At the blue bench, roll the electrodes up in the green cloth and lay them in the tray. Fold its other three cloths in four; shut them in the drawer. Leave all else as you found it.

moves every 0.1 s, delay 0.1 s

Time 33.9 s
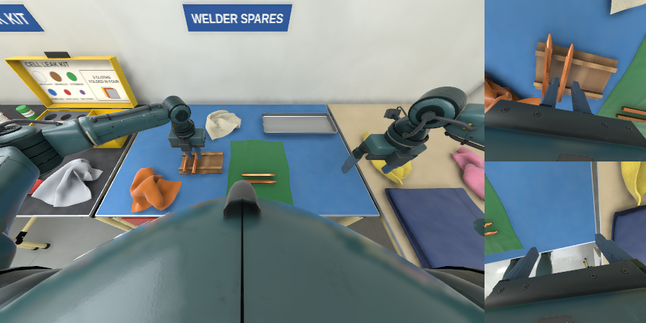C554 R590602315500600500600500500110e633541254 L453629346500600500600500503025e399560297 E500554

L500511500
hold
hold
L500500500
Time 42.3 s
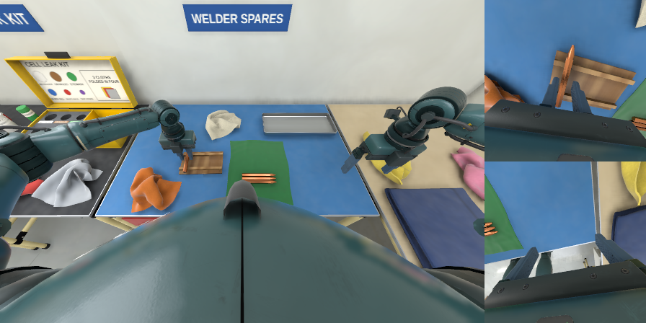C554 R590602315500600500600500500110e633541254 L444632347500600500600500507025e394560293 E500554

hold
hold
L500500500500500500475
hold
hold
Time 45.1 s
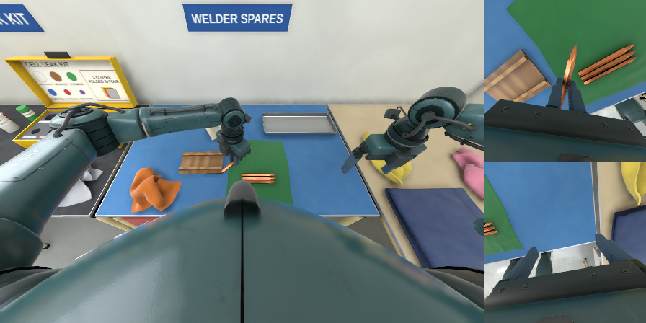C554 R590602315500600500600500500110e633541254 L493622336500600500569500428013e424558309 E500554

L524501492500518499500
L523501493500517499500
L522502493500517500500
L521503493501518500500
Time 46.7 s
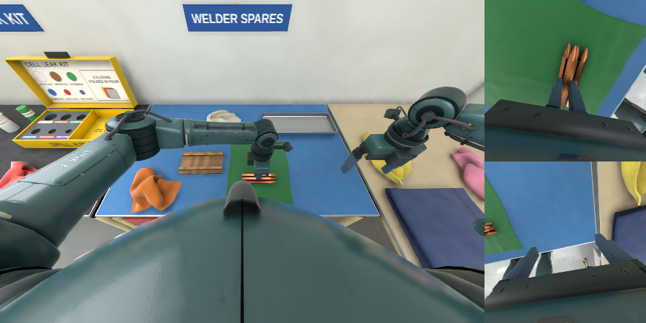C554 R590602315500600500600500500110e633541254 L515633329500600500500500400013e444562311 E500554

hold
L500500500500500500511
hold
hold
hold
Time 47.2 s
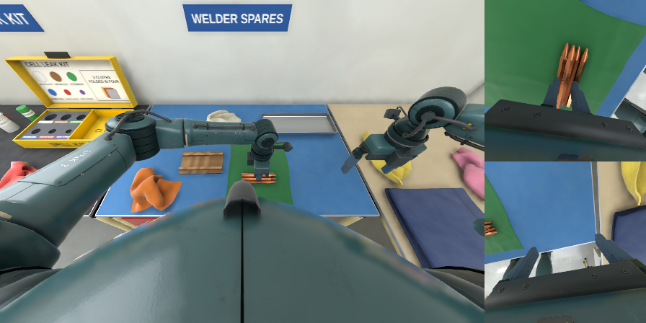C554 R590602315500600500600500500110e633541254 L515633329500600500500500400024e444562311 E500554

hold
hold
hold
R497501499500497500497 L500496500
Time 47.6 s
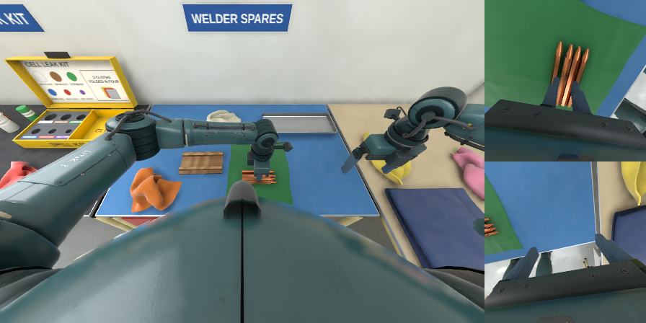C554 R590602315500600500600500500110e633541254 L515633329500600500500500400024e444562311 E500554

R493502498500492500500 L499492500500500500504
R488503497500488500493 L499488501
R484504496500485500487 L499486500500500500506
R482505496500483500500 L499487500
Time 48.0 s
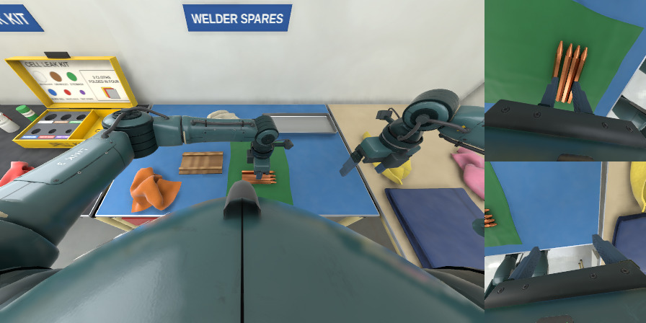C554 R586603314500600500599500513096e633542255 L514629329500600500500500400031e443560311 E500554

R482506496500483500493 L499490500
R482507497500484500500 L498494499
R482507497500484500494 L495496497
R481507497500483500500 L492497495
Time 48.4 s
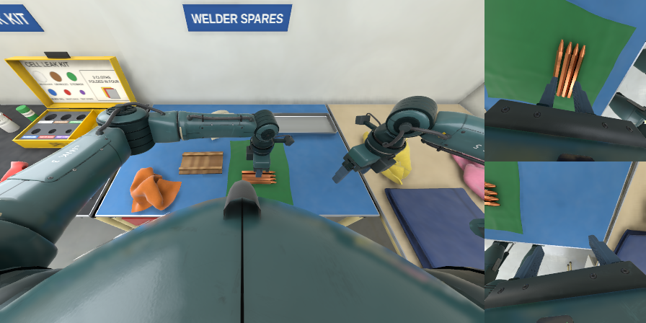C554 R577606312500600500592500540081e631545260 L513626329500600500500500400031e441558312 E500554

R481508496500483500493 L491497494500500500503
R480509496500484500500 L490498492
R480509497500484500494 L488498490
R480509498500483500500 L487498489
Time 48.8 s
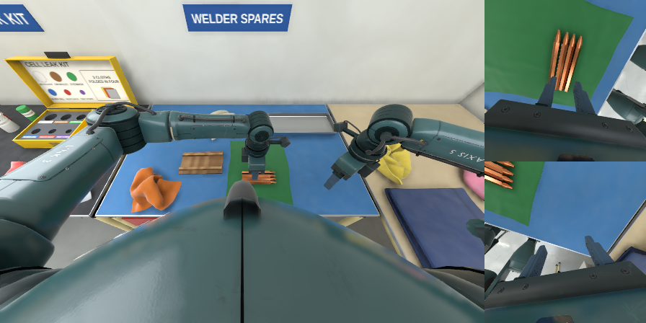C554 R570610311500600500581500559070e630547264 L509624326500600500500500400034e437558312 E500554

R479509498500483500493 L487499489
R479510498500484500500 L487499489e486496499
R479510498500484500495 L487499488500500500503
R478510498500483500500 L489499488
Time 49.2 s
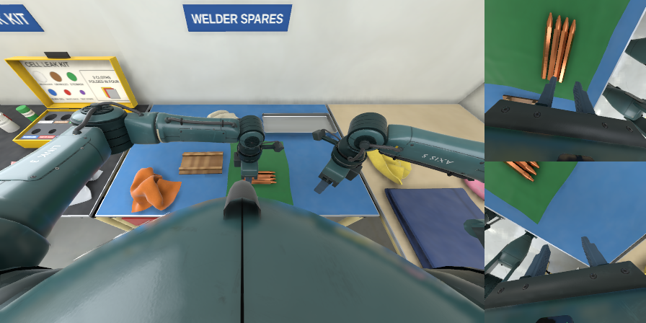C554 R561614310500600500564500577057e626552271 L504624321500600500500500400034e431558311 E500554

R478510498500483500495e488500521 L491500489
R478511499500485500500e489481527 L493501490
R478510500500486501495e484466533 L494501491
R478511499500485501500e478456537 L494503491
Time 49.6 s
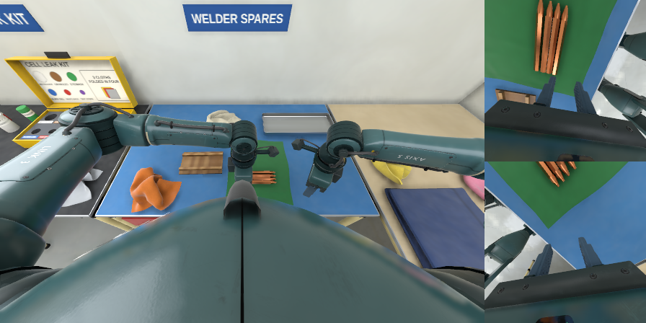C554 R551618309500600500544500590047e621551280 L500624316500600500500500400037e427557310 E500554

R477513498500484500495e469454539 L494505491e497501499
R477514499500484500500e459455540 L495507490e495503498
R476515499500484500497e451456538 L495508490
R477514499500485500500e445462533 L496509490
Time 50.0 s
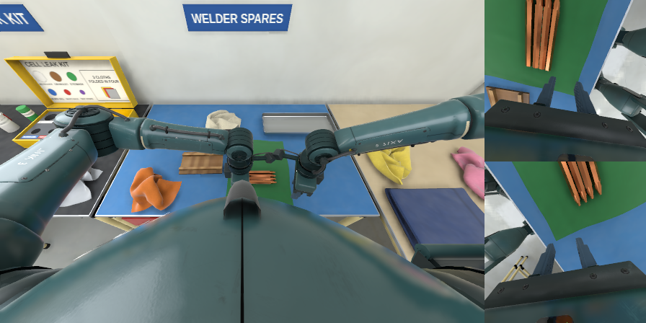C554 R540625309500600500518500598038e602527301 L498627312500600500500500400037e424559309 E500554

R479513499500486500500e444469526 L497508491
R484510499500489500500e451476518 L498507493
R488508499500492500500e462483511 L499505495
R493505500500495500500e476491506 L499503497
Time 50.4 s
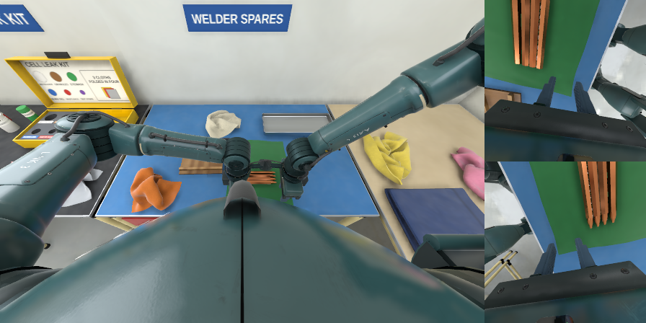C554 R534629309500600501503499600038e585518308 L497630309500600500500500400037e423560308 E500554

R497502500499498500497e490496502
R499500500500500500497
hold
hold
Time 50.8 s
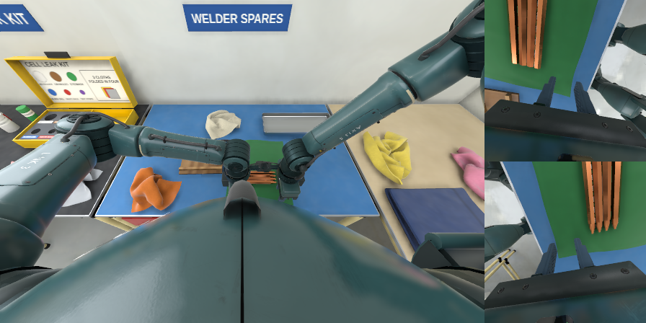C554 R532630309500600500500500600035e578515310 L496630308500600500500500400037e423561308 E500554

hold
R504498500500503500500e509501498
R508496501500507500500e518502495
R514494502500512500500e526504492
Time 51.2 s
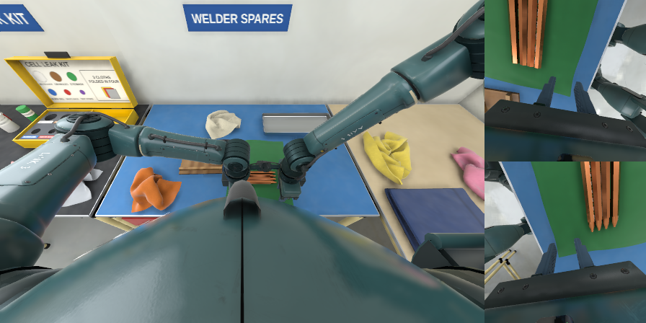C554 R534630309500600500503500600035e580516309 L497630308500600500500500400037e423561308 E500554

R518492502500515500500e533505488
R521491501500517500500e536506485
R521492501500517500500e536507483
R522491501500517500500e536508480
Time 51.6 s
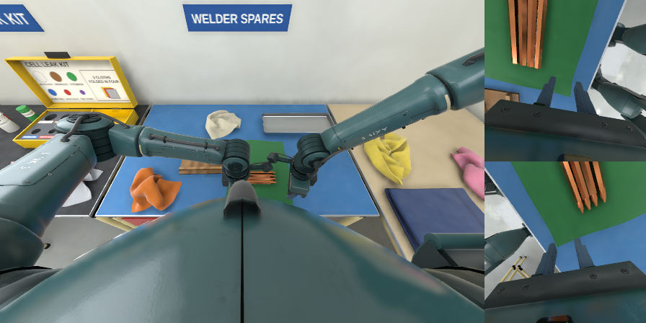C554 R541626309500600500525499597035e593518304 L496630308500600500500500400037e423561308 E500554

R524491501500517500500e536508477
R526491501500517500500e534508475
R526491500500516500500e534510472
R527491500499516500500e533513469
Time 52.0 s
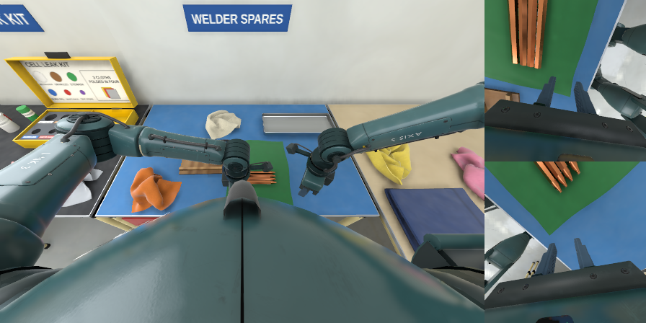C554 R552622310500600501549500587035e608522295 L496630308500600500500500400037e423561308 E500554

R529491500499517500500e533516465
R530491500500517500500e529517464
R531491499500517499500e527518462
R533490499500517499500e524514461
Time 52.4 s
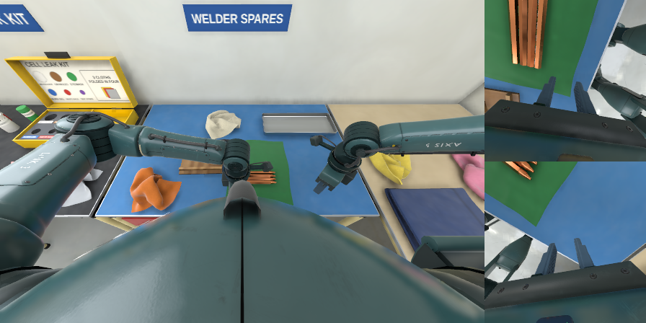C554 R564618310499600500569500573035e622528280 L496630308500600500500500400037e423561308 E500554

R534490500500517500500e519512462
R532491500500515500500e514508467
R528493499500513500500e509507473
R521494500500510500500e506503480
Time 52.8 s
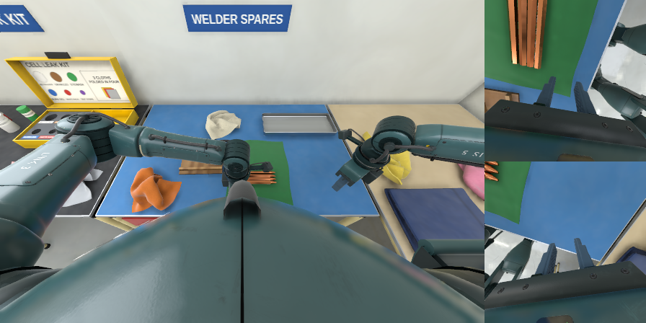C554 R578614310500600500584500554035e630533264 L496630308500600500500500400037e423561308 E500554

R515496501500507499500
R508498500
hold
R500500500
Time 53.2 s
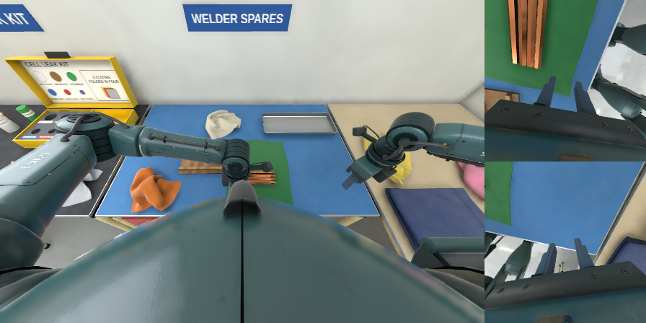C554 R583612310500600500588500547035e632534258 L496630308500600500500500400037e423561308 E500554

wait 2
R498500500500501501500
R494500499500502503500
R488500498499505506500
R481500498499508510500
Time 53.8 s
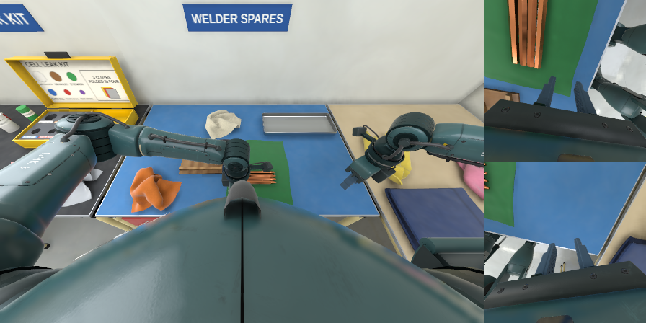C554 R581612310497600500589502545035e632534258 L496630308500600500500500400037e423561308 E500554

R475499498498511513500
R470497497497513515500
R464494498496516518500
R459490499494520521500
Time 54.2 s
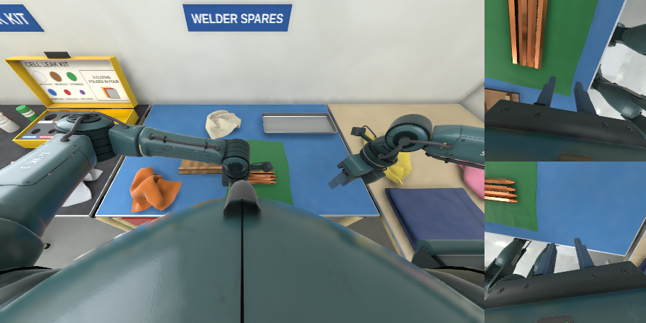C554 R568611308474597498593526525035e632535258 L496630308500600500500500400037e423561308 E500554

R457485501492523524500
R454481503490527526500
R455475507488530528500
R456470512484532529500
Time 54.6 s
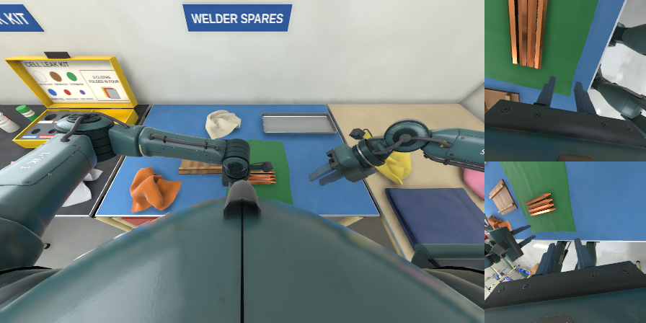C554 R551605309445583501583555490035e632536258 L496630308500600500500500400037e423561308 E500554

R461465517481534530500
R467462523478537532500
R476462529475539532500
R484462535471541533500e500508496
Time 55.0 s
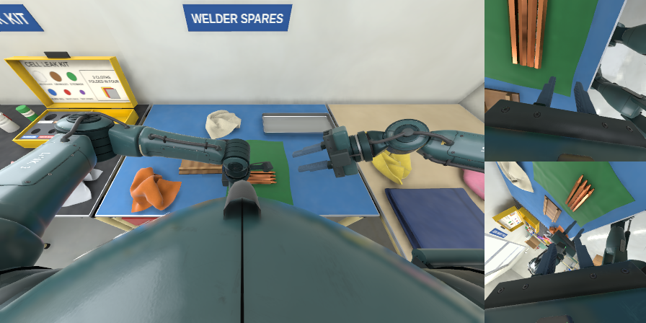C554 R535590317418555517535571438035e632537258 L496630308500600500500500400037e423561308 E500554

R494466539468541534500
R506473540467541535500
R516480543465542534500
R524488543466541533500
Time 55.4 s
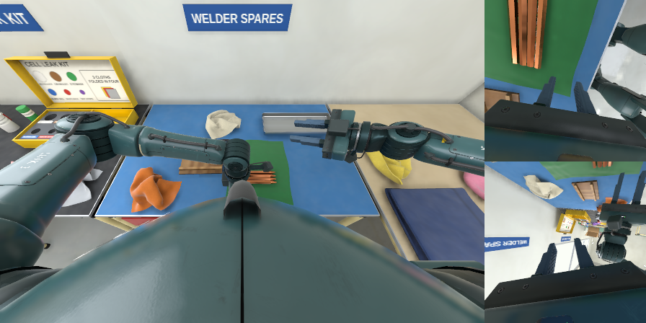C554 R535577334418528549459531414035e632540257 L496630308500600500500500400037e423561308 E500554

R529496542467541531500
R533507536467541529500
R536515528467540527500
R537525517466540526500e497508505
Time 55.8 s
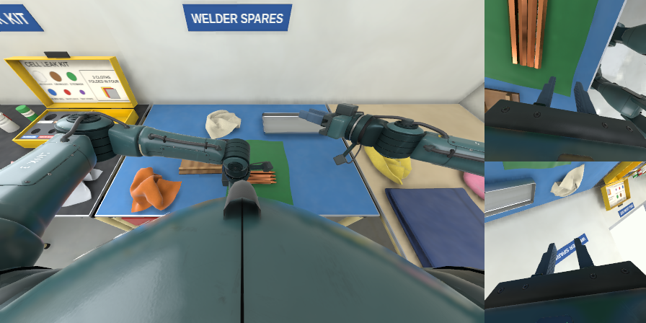C554 R547577350445530578418466455035e632542258 L496630308500600500500500400037e423561308 E500554

R535532506466539523500e498510504
R531538494466536520500
R527539485467534518500
R522538476468532515500
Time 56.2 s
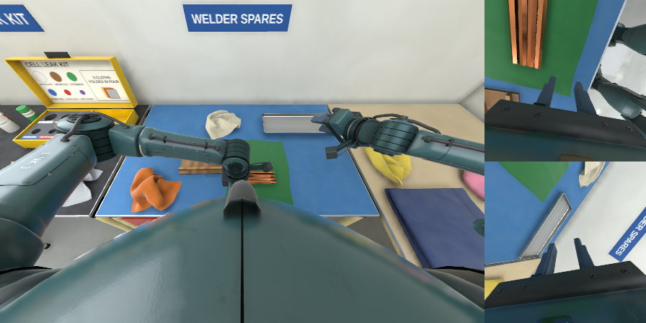C554 R562591351476557578430434526035e631545260 L496630308500600500500500400037e423561308 E500554

R518536468468530512500e498506504
R513532462469527509500e497509504
R509527459471524507500e497507504
R506521459473521505500e498506503
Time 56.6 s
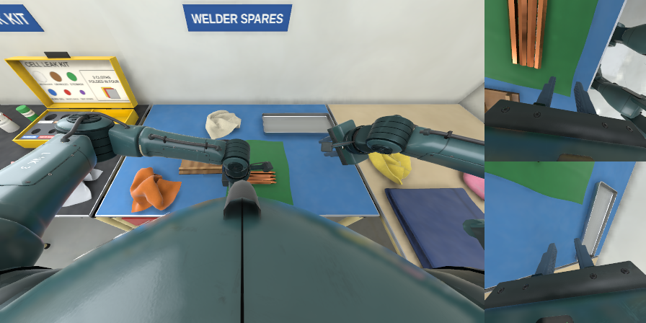C554 R569606337492586551463450578035e630547261 L496630308500600500500500400037e423561308 E500554

R504515460475519503500
R502511463478516502500
R501507467481512501500
R501504471484509500500
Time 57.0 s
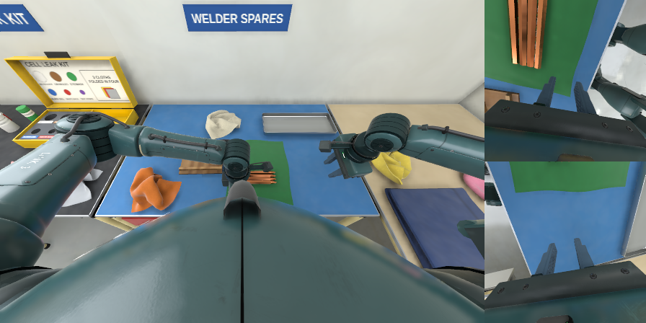C554 R570612319498599517490483598035e630549263 L496630308500600500500500400037e423561308 E500554

R500502476486508499500e499505502
R500501482489506499500e499507501
R500500488493503500500e499502501
R500500494496502500500
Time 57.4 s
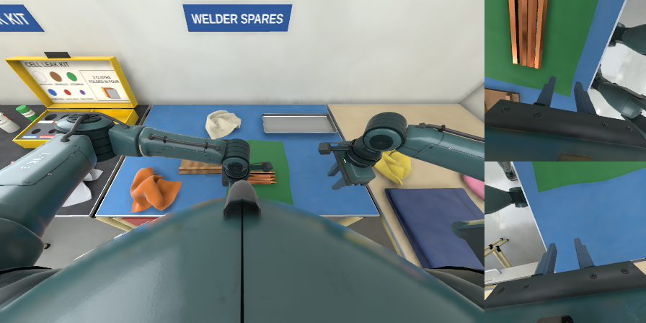C554 R571613311500600502499498600035e629550263 L496630308500600500500500400037e423561308 E500554

R500500498499501500500
hold
hold
R490502500 L500501500
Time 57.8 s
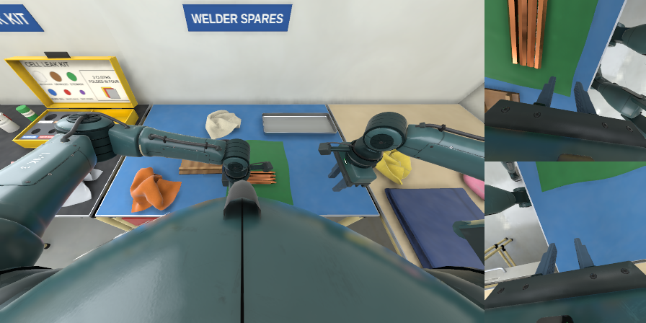C554 R571613310500600500500500600035e629550263 L496630308500600500500500400037e423561308 E500554

R479504500 L500502501
R468509499 L500503501
R461513499 L500503501
R459517499 L500504502
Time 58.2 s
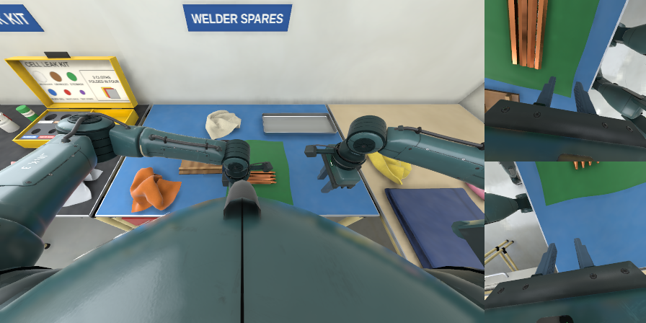C554 R560615309500600500500500600035e626554269 L497631309500600500500500400037e423561308 E500554

R459519500 L500504502
R462521500 L500504502
R464522499 L500504502
R469524500 L500504501
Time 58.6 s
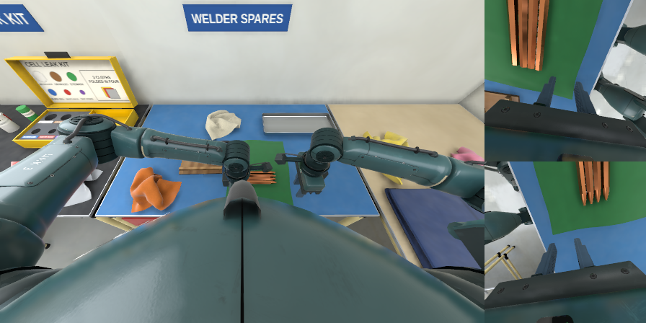C554 R544624309500600500500500600035e615565281 L496632310500600500500500400037e423562308 E500554

R475523500 L501503501
R481519500 L501502501
R487514499
R494507500
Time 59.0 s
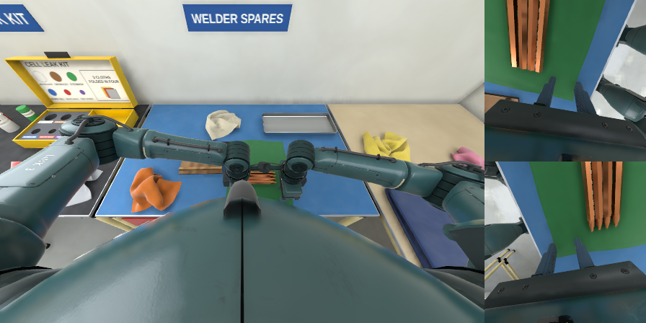C554 R533633309500600500500500600035e606573286 L497634310500600500500500400037e423562308 E500554

hold
hold
R500503500 L500504501
R500507500 L499508501
R500509500 L500509500
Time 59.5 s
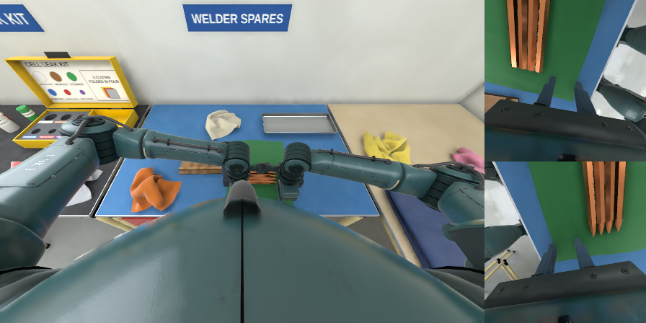C554 R533634309500600500500500600035e604574286 L497634310500600500500500400037e423563308 E500554

R500509500 L500508500
L500505500
R500502500
hold
